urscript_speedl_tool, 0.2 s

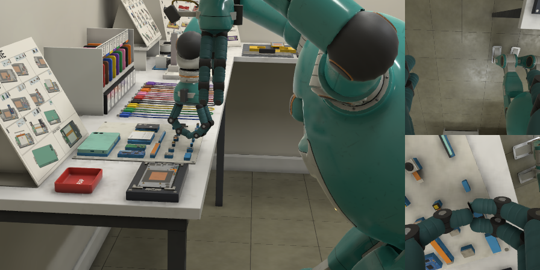R -22 457 1655, 1 100 0, 91 0 -42, 0, tips 0 -8 130, 12 8 131, -12 4 130. L 24 213 1088, 0 100 0, 9 0 100, 126, tips 0 75 145, 12 -74 147, -12 -74 147. Base. Camera 1251, 1 26 96, 100 -2 0

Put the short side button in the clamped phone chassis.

speedl(in_tool([-0.161, 0.054, -0.064, 0.00, 0.00, 0.00]), a=5) # right
rq_move(255) # right
set_thumb([0.000, 0.000, 0.000]) # right
set_index([0.000, 0.000, 0.000]) # right
set_middle([0.000, 0.000, 0.000]) # right
speedl(in_tool([0.000, 0.000, 0.000, 0.00, 0.00, 0.00]), a=5) # left
rq_move(0) # left
set_thumb([0.000, 0.000, 0.000]) # left
set_index([0.000, 0.000, 0.000]) # left
set_middle([0.000, 0.000, 0.000]) # left
set_base([0.000, 0.000, 0.00])
